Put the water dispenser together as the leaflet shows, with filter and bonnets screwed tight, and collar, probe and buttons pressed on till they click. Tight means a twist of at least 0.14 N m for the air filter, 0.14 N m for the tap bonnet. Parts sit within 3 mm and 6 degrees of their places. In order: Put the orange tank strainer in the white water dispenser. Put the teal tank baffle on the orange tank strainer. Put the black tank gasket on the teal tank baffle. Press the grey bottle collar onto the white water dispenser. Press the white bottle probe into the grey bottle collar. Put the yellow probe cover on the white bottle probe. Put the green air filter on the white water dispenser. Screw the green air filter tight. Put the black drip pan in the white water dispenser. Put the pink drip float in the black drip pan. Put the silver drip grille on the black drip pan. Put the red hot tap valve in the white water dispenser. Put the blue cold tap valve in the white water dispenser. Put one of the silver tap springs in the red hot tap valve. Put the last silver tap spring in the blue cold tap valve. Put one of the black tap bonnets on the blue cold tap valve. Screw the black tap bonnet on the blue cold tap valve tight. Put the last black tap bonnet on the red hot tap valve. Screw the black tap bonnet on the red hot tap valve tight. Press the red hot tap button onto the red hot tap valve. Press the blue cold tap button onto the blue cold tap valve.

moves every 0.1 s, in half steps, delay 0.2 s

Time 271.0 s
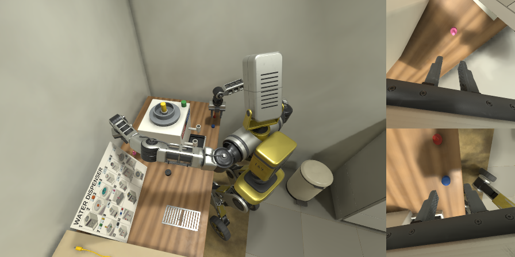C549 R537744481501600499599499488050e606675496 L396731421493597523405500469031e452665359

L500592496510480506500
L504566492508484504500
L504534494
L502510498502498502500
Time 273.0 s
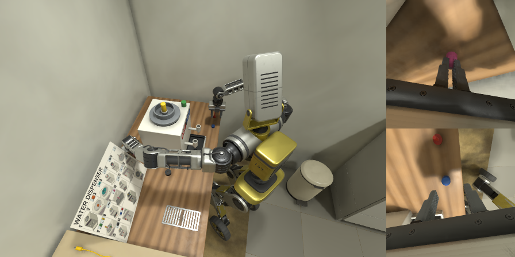C549 R537744481501600500599499488050e606675496 L396764421483594530413500450009e451681359

hold
L500480500
L500460500
R500500500 L498452500
L496450502498502498500
L496436504494510496500
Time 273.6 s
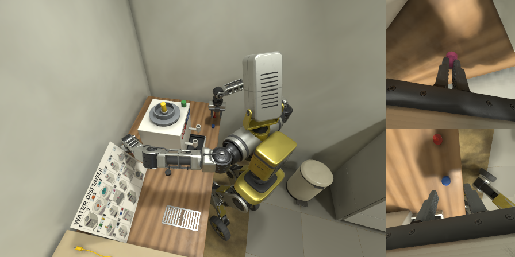C549 R537744481501600500599499488050e606675496 L396760421483594530413500450009e451678357

L498420506492518496500
L502414506492522496500
L504414500490522496500
L508414492490522496500
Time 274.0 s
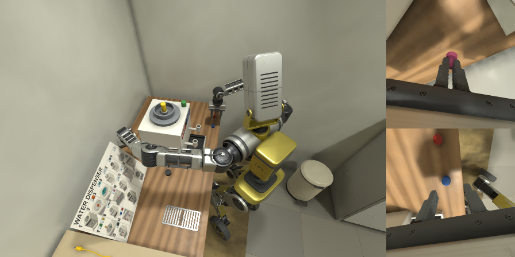C549 R537744481501600500599499488050e606675496 L395745422487595528410500457009e451673357

L512414486490524496500
L516414480488528498500e506458500
L520416478488530498500e508454500
L522418476488532498500e508462496
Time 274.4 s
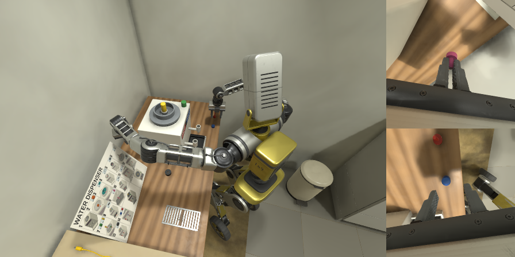C549 R537744481501600500599499488050e606675496 L397726421494597523404500473009e452665358

L524420474488532498500
L526422472488534500500
L528422472488536500500
L532422470488540500500
